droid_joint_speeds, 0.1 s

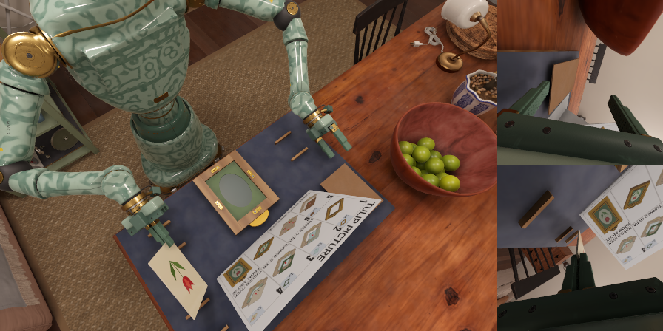R joints 50 51 -54 113 23 -66 111, 629 -255 139, 90 3 -43, 17 89 42, 2. L joints 78 51 -96 81 -12 -39 32, 722 347 100, 96 0 -27, 27 -2 96, 99. Torso joints 251. Base. Camera 833 -159 886, -30 27 -91, 63 77 2

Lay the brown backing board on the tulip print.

[0.21, 0.15, -0.49, 0.89, 0.38, -1.06, -1.07, 1.00, 0.00, 0.00, 0.00, 0.00, 0.00, 0.00, 0.00, 0.10, 0.001, 0.000, 0.000, 0.00]
